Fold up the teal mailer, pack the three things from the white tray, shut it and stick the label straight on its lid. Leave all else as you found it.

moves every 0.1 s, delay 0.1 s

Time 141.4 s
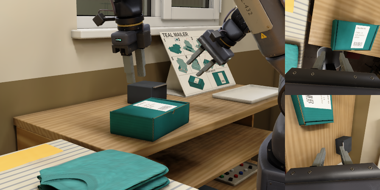C512 R544544555440571537440429538040e643458539 L498541486511598518551479583040e534465413

hold
L501500500
hold
L500500500
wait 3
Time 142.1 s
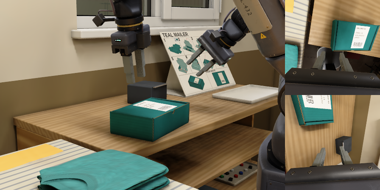C512 R544544555440571537440429538040e643458539 L498542486511598517551479583040e534465413

hold
hold
hold
hold
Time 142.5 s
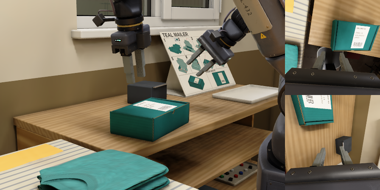C512 R544544555440571537440429538040e643458539 L498542486511598517551479583040e534465413

hold
hold
hold
hold
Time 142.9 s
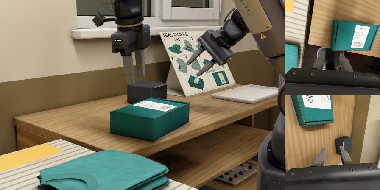C512 R544544555440571537440429538040e643458539 L498542486511598517551479583040e534465413

done
